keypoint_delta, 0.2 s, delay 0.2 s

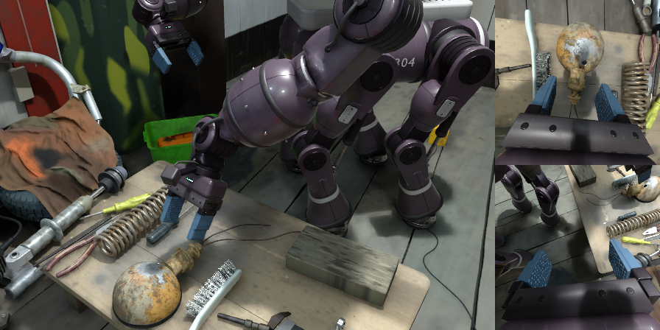R -166 384 1062, 53 62 -58, -70 -7 -71, 94. L -121 537 616, -37 83 -43, -75 1 66, 64. Camera 662, 0 55 84, 100 0 0

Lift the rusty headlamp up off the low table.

R500500500 L484555486512511515513513516
